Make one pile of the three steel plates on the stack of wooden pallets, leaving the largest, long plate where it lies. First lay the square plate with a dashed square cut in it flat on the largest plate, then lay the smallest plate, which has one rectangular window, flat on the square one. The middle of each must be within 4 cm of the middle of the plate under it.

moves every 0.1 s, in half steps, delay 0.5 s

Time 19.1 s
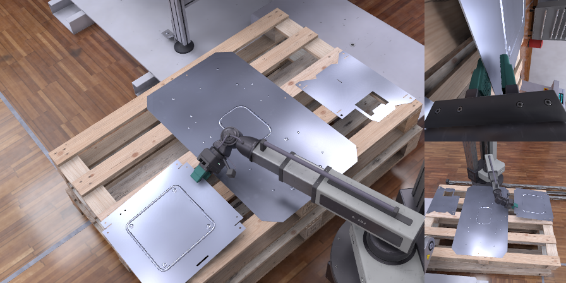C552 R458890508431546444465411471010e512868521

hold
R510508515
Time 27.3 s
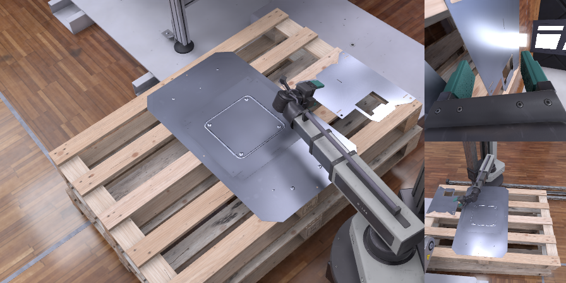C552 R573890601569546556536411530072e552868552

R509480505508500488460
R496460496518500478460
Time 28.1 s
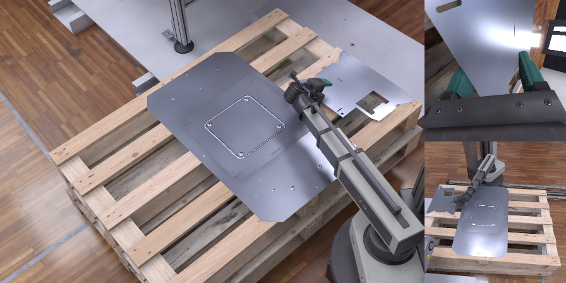C552 R580893607566552554540415533058e558868558

R500500500500500500500
hold
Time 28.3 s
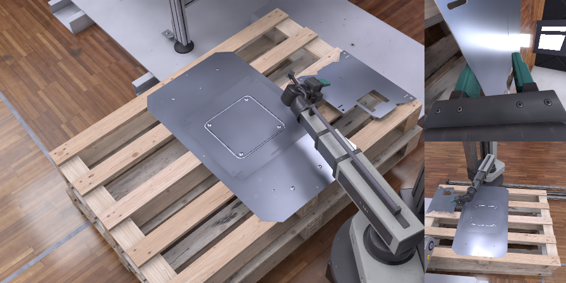C552 R580890607569546557535411529040e557868557

R500500500
hold
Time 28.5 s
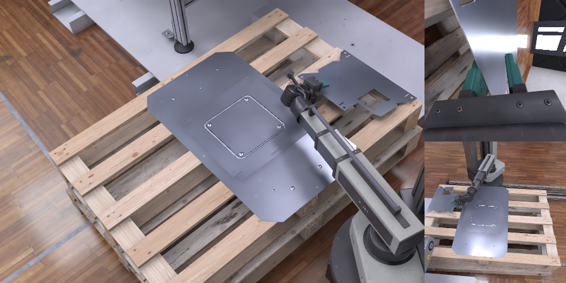C552 R580890607569545557535411529027e557868557

hold
hold
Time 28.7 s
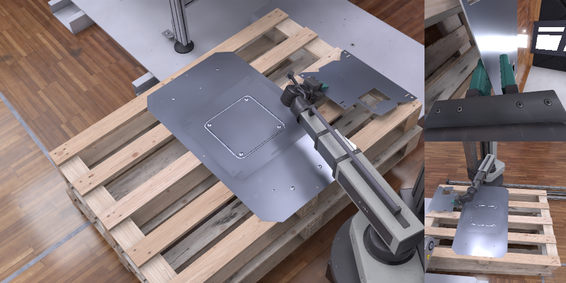C552 R579890607569545557535411529009e557868557

hold
R481508493
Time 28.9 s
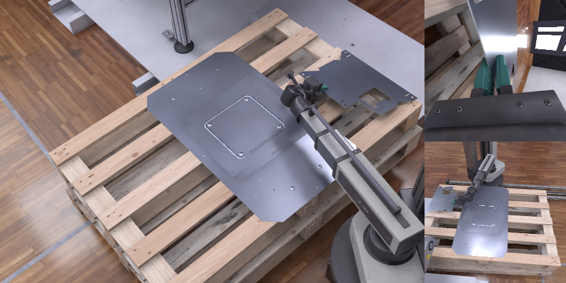C552 R580889607569544557534410528008e557868557

R460508487
R433510478
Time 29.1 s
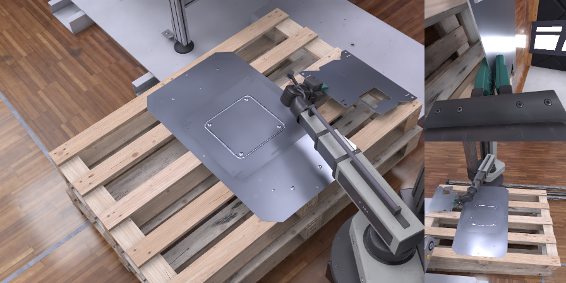C552 R580889607569543557533410528007e557868556

R414510474
R397510469
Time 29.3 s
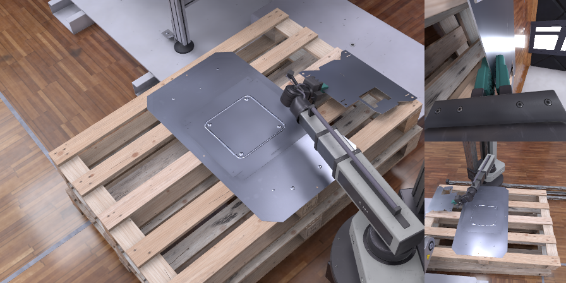C552 R580888607570543558533410527007e557868556

R387510468
R382510465
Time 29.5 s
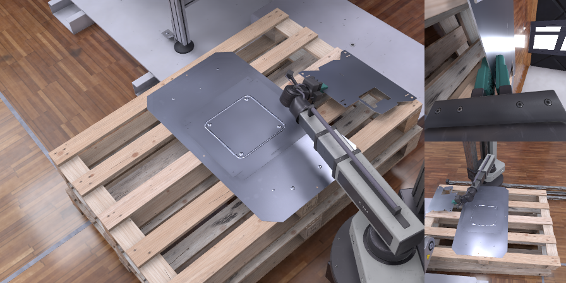C552 R578888606570543557533410527007e557868556

R379510465
R377510464
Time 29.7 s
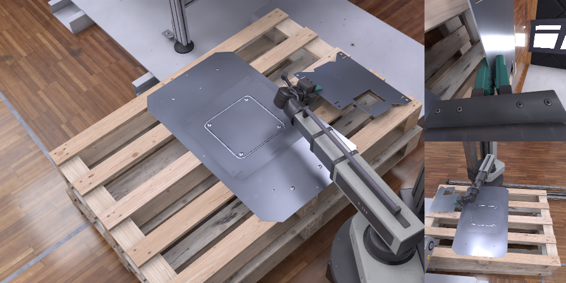C552 R570888603571543556533410527007e548868554

R379510462
R380510464
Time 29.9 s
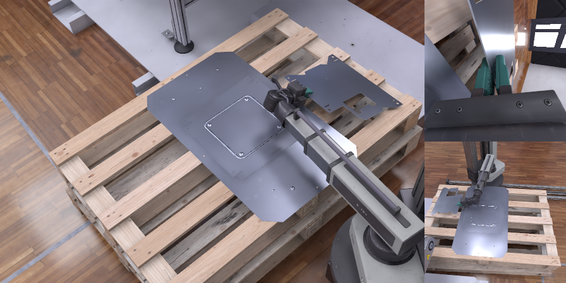C552 R559888600571543556533409527007e539868552

R380510464
R379510465
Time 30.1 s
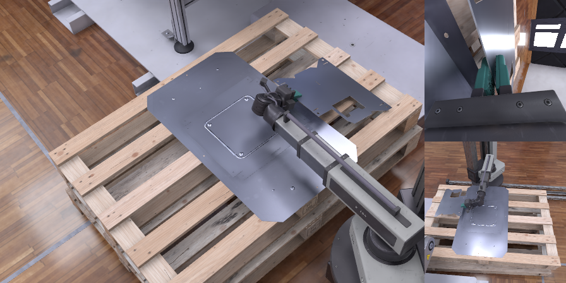C552 R548888597571543557533409526007e530868549

R379510465
R379510465
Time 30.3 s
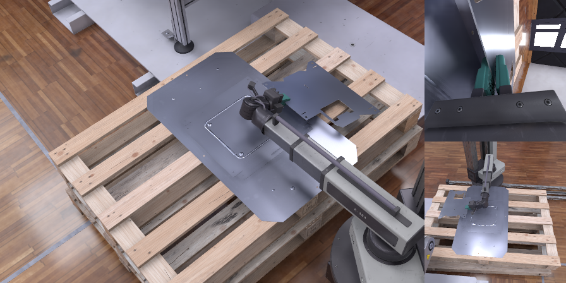C552 R537888593571543556533410527007e520868547

R379510465
R380512464
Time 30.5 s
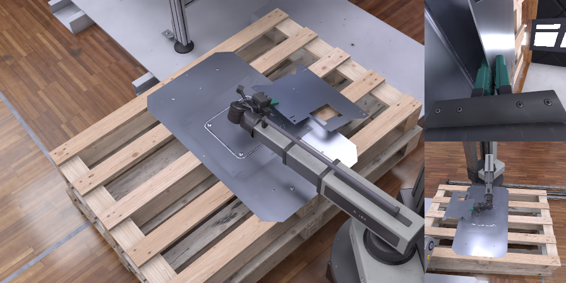C552 R526888589571543556533410526007e510868544

R380512464
R384510465
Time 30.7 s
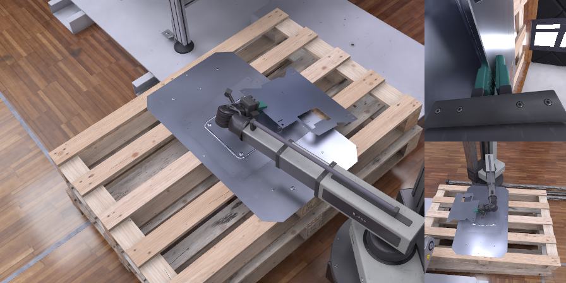C552 R518888586571543556533409526007e505868543

R390510468
R407508473
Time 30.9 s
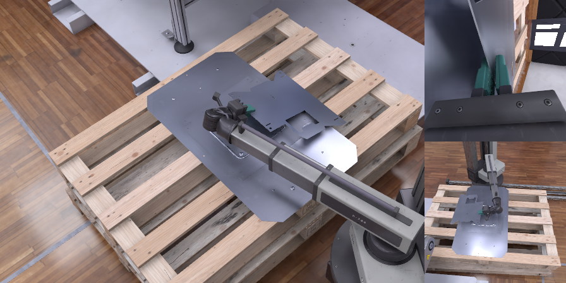C552 R504888582571543557533409526007e489868539

R424510478
R443514482496496507500
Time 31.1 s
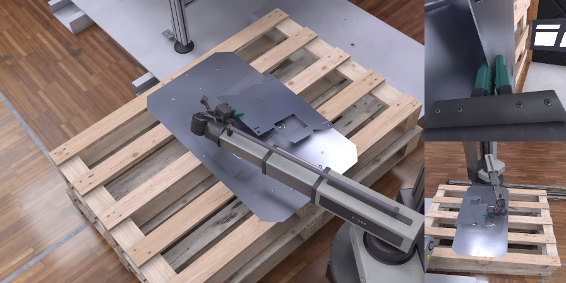C552 R493888578570543557533410527006e480868537

R459518488493496510515
R477522492490498513500
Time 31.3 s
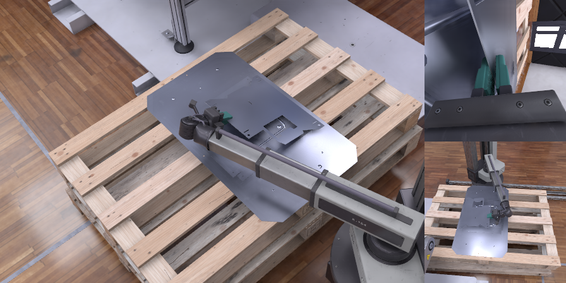C552 R483888575570543557533410527007e470868534

R489526497489498514500
R497526497491498516500
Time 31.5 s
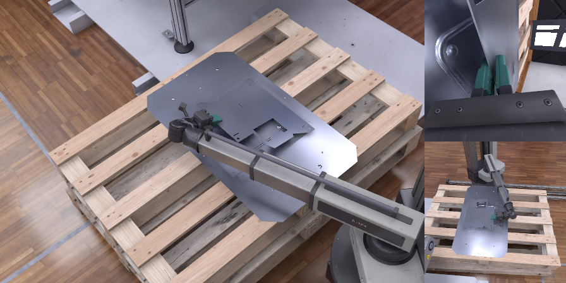C552 R475888573570543557533410528007e463868533

R500520500492500512500
R497514497495500509500
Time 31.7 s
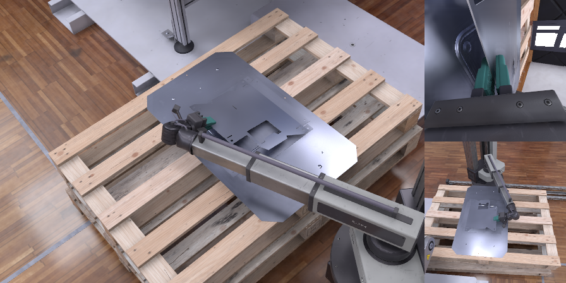C552 R471889571569544557534410529008e459868531

R493508493
R488504489
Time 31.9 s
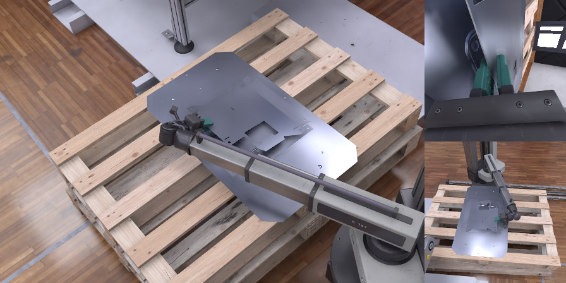C552 R469891571568547556536412530015e458868531

R484502488
R481500485
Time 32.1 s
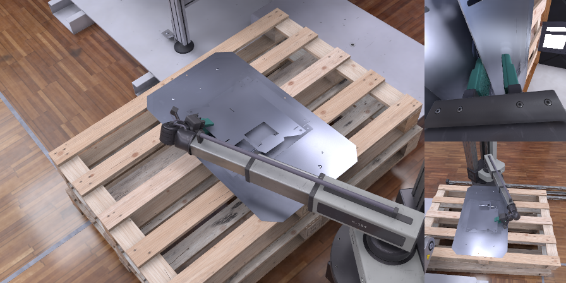C552 R469893571566552554540415534023e459868532

R478500482
R477498481
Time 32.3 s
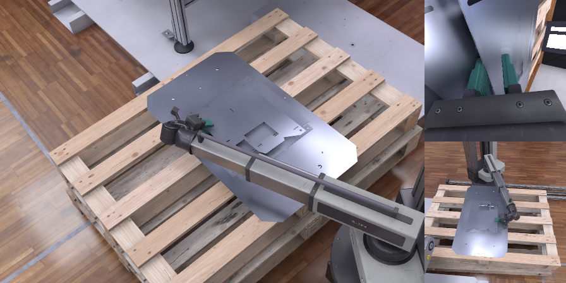C552 R469894570565554554541416535023e459868532

R477498484
R484498488
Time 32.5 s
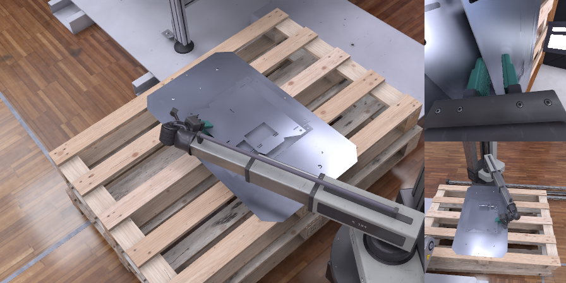C552 R468894569564555554542416535022e459868531

hold
hold
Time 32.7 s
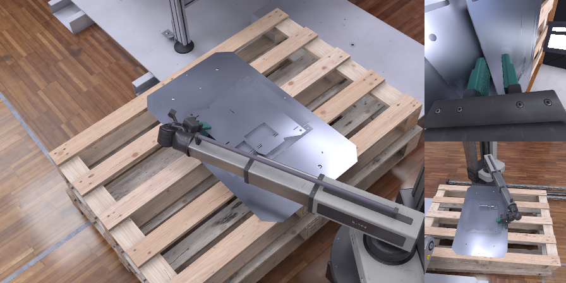C552 R466894568565554554541416535022e457868530

R500500500
hold
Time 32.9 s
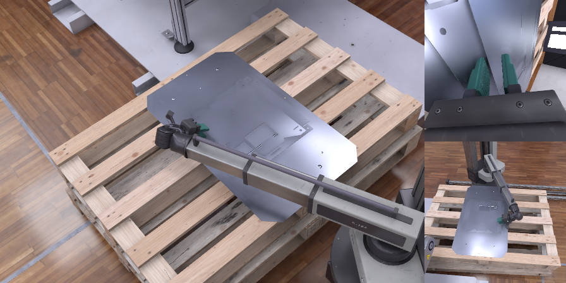C552 R464894566565554554542416535022e455868529

R497494500503496497500
R493486499510492495500
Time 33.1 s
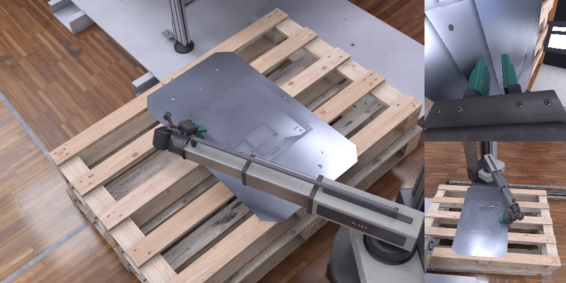C552 R462894565564554554542416535022e453867527

R486472495518484490540
R479456491525476485540
R473440485533470479540
R465428478539464476540
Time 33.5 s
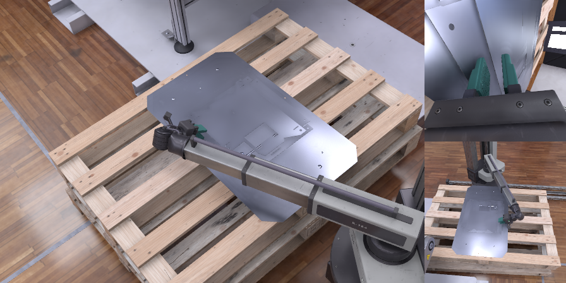C552 R462894565565554554542416535022e453867527

R460420470542462473540
R454414462543462469540
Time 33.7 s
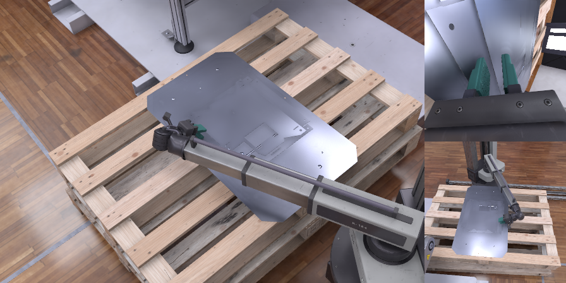C552 R462892565564551558539414533022e453867525

R454414456543466469540
R455418452539470471540
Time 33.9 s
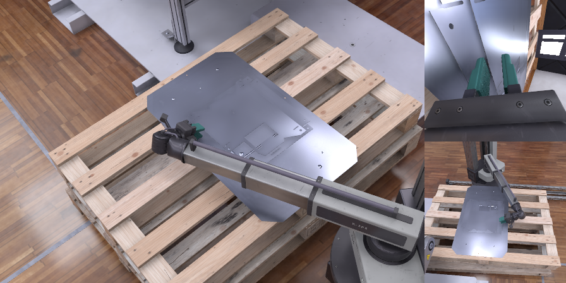C552 R460889564562545564534411530022e453867522

R461430454535474475540
R469444463528480479540
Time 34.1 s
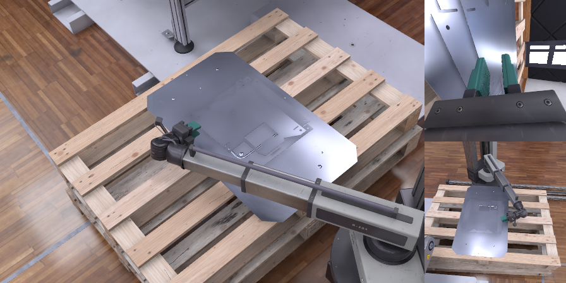C552 R456882562555529578522404520023e453867512

R478462474519486485500
R488480486
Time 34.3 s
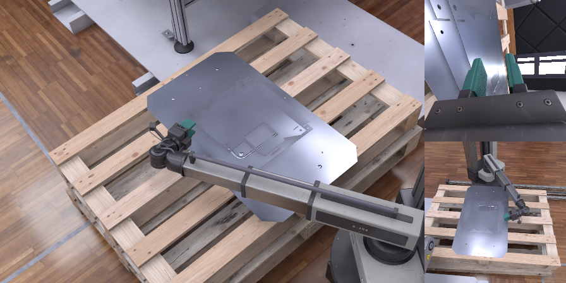C552 R452874558547513587511401509041e452867505

hold
hold
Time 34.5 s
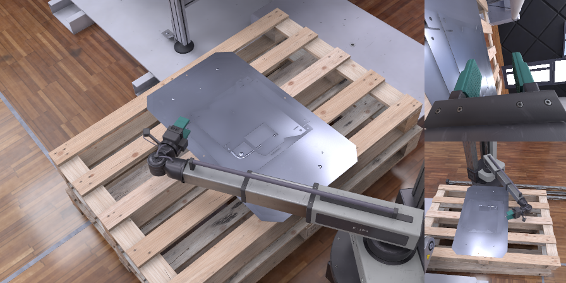C552 R448867553540498592502400497059e453867499

hold
hold
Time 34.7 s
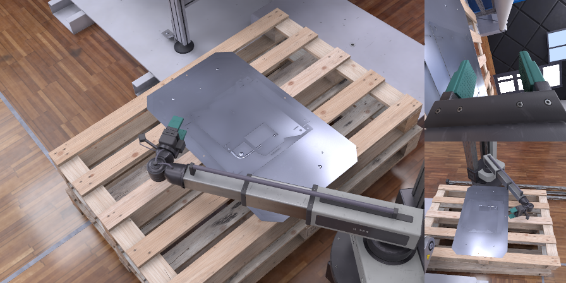C552 R446863551535491593498400491072e453867498

hold
hold
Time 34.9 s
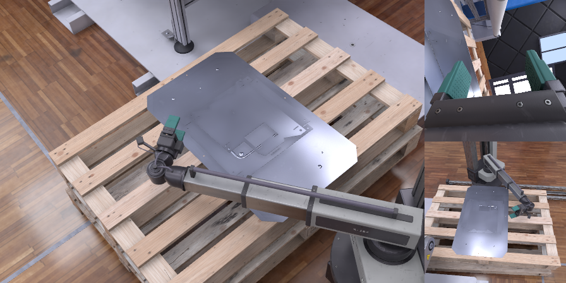C552 R444861549532486594495401487094e453867496

hold
hold
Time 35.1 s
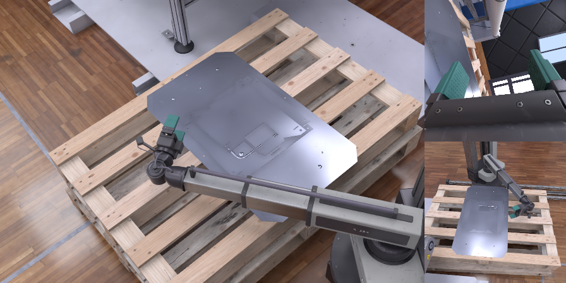C552 R444860549532485594495401486094e453867496

hold
hold
